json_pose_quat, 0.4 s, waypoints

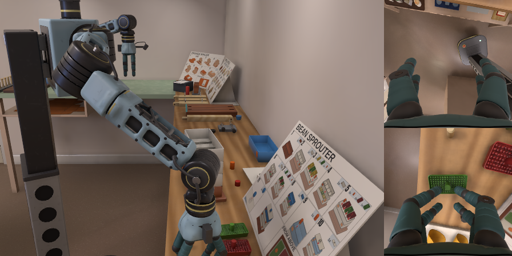R 143 -686 48, -1 0 -100, 98 -19 0, 22, tips 19 -19 131, 19 19 131, -19 19 131, -19 -19 131. L 342 308 302, 0 0 -100, -34 -94 0, 112, tips 19 66 131, 19 -66 131, -19 -66 131, -19 66 131. Base. Camera -144 -1157 543, 46 82 -32, 87 -49 1
{"right": {"position": [0.143, -0.686, 0.048], "rotation": [0.001, -0.773, -0.635, 0.002], "gripper": 0.022, "thumb": [0.019, -0.019, 0.131], "index": [0.019, 0.019, 0.131], "middle": [-0.019, 0.019, 0.131], "ring": [-0.019, -0.019, 0.131]}, "left": {"position": [0.342, 0.308, 0.302], "rotation": [0.002, -0.985, 0.173, -0.002], "gripper": 0.112, "thumb": [0.019, 0.066, 0.131], "index": [0.019, -0.066, 0.131], "middle": [-0.019, -0.066, 0.131], "ring": [-0.019, 0.066, 0.131]}, "base": [0.000, 0.000, 0.000]}

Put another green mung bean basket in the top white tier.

{"right": {"position": [0.143, -0.685, 0.032], "rotation": [0.001, -0.773, -0.635, 0.003], "gripper": 0.011, "thumb": [0.019, -0.013, 0.131], "index": [0.019, 0.013, 0.131], "middle": [-0.019, 0.014, 0.131], "ring": [-0.019, -0.014, 0.131]}, "left": {"rotation": [0.001, -0.985, 0.173, -0.001]}}
